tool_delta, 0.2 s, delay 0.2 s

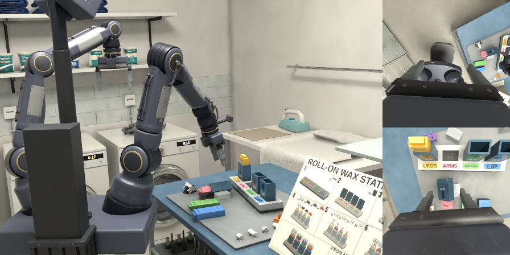R 93 459 1611, 26 96 12, 34 3 -94, 67. L -310 164 1690, 0 100 0, 100 0 -6, 110. Base. Camera 622, -1 20 98, 100 4 0

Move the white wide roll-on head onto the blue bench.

R445454497504532492500 L500500500500500500500 B500500500
